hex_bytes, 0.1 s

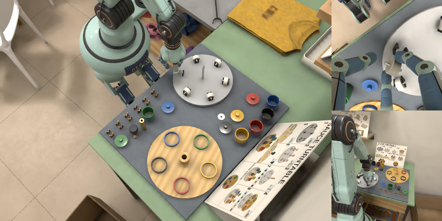R -40 1075 728, -2 100 -1, 95 1 -32, 33, tips 0 -26 147, 21 11 152, -20 11 151. Base. Camera 1171, -6 89 45, 100 7 0

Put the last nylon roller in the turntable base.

8328218207FD8097D5E04800800800800800800800800800800800800
